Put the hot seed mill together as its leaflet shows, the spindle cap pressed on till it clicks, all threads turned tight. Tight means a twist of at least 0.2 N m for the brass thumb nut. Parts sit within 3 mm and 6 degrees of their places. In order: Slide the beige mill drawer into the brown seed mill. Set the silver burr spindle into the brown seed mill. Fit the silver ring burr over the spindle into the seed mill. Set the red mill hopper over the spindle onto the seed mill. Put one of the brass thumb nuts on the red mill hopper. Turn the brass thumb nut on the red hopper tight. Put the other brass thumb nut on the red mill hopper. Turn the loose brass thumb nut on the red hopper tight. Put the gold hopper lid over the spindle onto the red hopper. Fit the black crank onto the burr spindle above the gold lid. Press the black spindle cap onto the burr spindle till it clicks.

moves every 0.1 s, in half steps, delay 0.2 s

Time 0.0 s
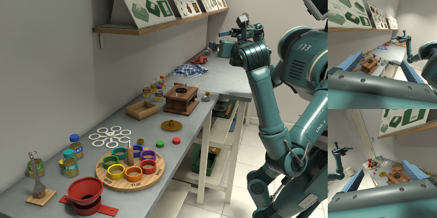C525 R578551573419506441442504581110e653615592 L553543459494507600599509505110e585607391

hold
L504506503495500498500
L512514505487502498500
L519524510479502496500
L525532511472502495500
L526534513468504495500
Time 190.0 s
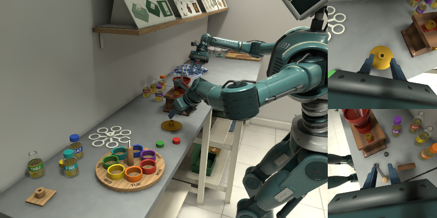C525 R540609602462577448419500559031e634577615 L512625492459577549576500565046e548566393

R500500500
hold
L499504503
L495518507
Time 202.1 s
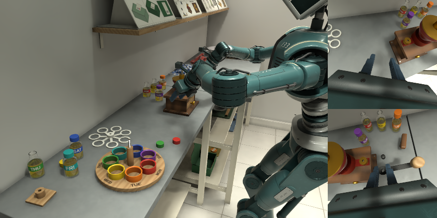C525 R539607576442579518529500596020e626583611 L513610504459576551579501562042e542561401

R473436432502506499500
R471440432501506497500e417462455
R466446432499506498500e427440461
R466454436500504500500e443428468
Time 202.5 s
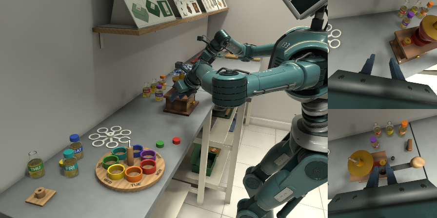C525 R534592562443580521534500594020e608577602 L513610504459576551579501562042e542560401

R474466450e459448472
R481478467500502500500e474474478
R491490484
hold
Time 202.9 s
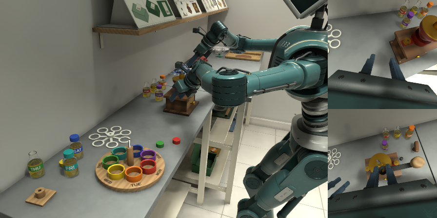C525 R528583550444580522536500593020e597566595 L513610503459576551579501562042e542560401

R500500500
hold
hold
hold
R483502507498500501500
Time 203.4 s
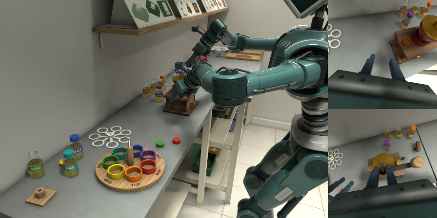C525 R527582548444580523537500593020e597565594 L513610504459576551579501562042e542560401

R467504514
R462506514497500499500
R468508513
R482512508498500501500
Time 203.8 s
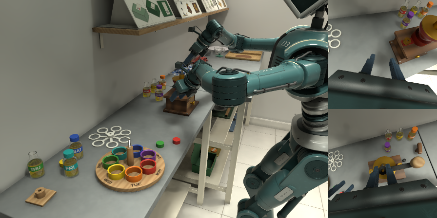C525 R521583551445580521537501593020e596565594 L513610504459576551579501562042e542560401

R495514503
R500516500
R500516500
R500516500
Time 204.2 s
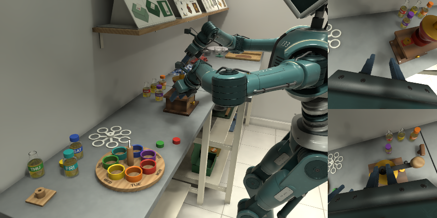C525 R519586552444580521537502593020e596567594 L513610504459576551579501562042e542560401

R500516500
R500514500
R500512500
R501512497
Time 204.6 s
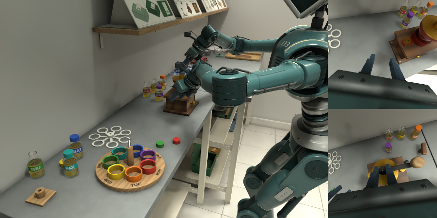C525 R519589552444580521537502593020e597569594 L513610504459576551579501562042e542560401

R501512497
R500508500
hold
hold
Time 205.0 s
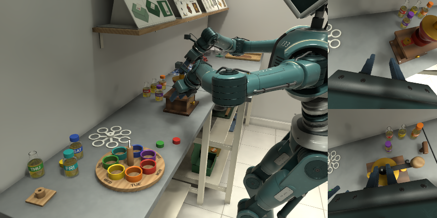C525 R519591552444580521537502593020e597570594 L513610504459576551579501562042e542560401

hold
R500502500500500500517
hold
hold
hold
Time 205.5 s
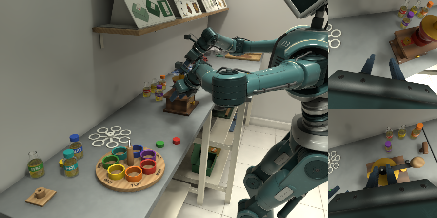C525 R519592552444580521537502593030e597570594 L513610504459576551579501562042e542560401

hold
hold
R510486497
R524474493500498500500
R542478502500490500500
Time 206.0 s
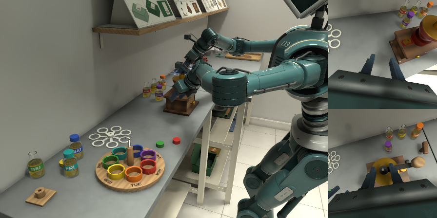C525 R519591552444580521537502593037e597569594 L513610504459576551579501562042e542560401

R557496516500480500500
R563518538501474502500
R564534556502468503500
R551546570502468503500
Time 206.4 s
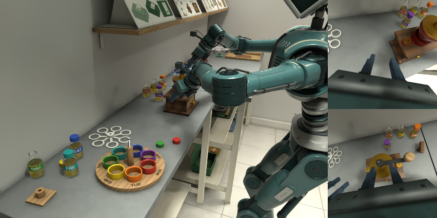C525 R529588553442580515527502596037e607571603 L513610503459576551579501562042e542560401

R534554577502468503500
R516562578500468504500
R502566577500470504505
R486570572500470504500
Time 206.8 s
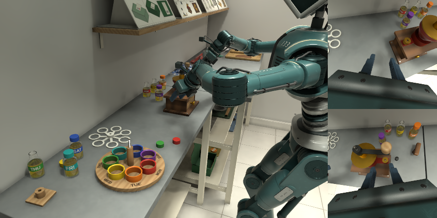C525 R539599569437578502503501600037e633575615 L513610504459576551579501562042e542560401

R474576563500468504500
R465580547498470505500
R460576532498472505500
R465562515500476504500
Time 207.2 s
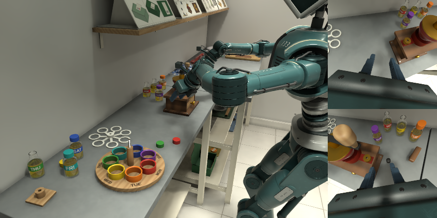C525 R535615584436575487480500598042e641578616 L513610504459576551579501562042e542560401

R474542503500482504500
R486522496
R496506497500498500500
hold
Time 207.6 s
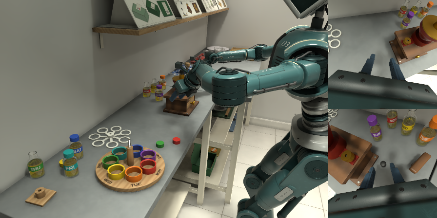C525 R529627587436573476465500594042e637583614 L513610504459576551579501562042e542560401

hold
hold
R489516497
R477534492
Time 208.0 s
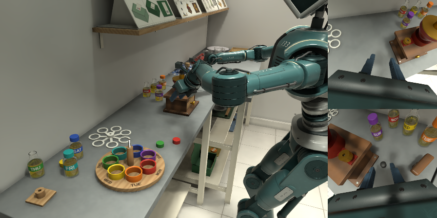C525 R529627587436573476465500594042e637583614 L513610504459576551579501562042e542560401

R476540490
R479534491
R482528492
R484524493
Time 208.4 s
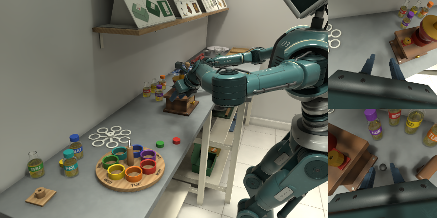C525 R524635585436573476465500594042e632587611 L513610504459576551579501562042e542560401

R492516498
hold
hold
R500498500500500500460
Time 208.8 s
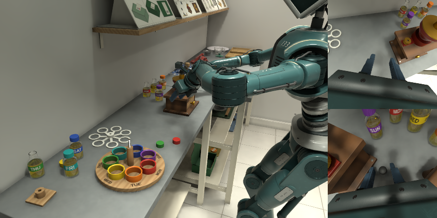C525 R522638584436573476465500594042e630588610 L513610504459576551579501562042e542560401

R500500500500500500460
R500500500500500500464
hold
hold
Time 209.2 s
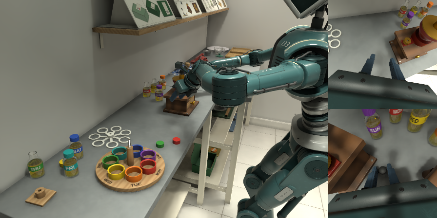C525 R522638584436573476465500594021e630588610 L513610504459576551579501562042e542560401

hold
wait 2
R504480500500502500500
R512460500502504499500
R530442499503508496500
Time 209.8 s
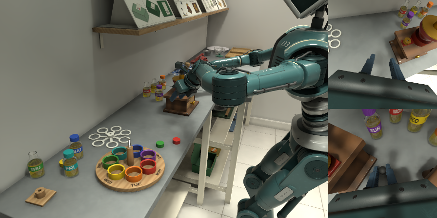C525 R522637584436573476465500594021e631588610 L512610504459576551579501562042e542560401

R547430494503512496500
R555422487501512497500e541460528
R555420480501512497500e536460523
R551420464500510496500e522466515
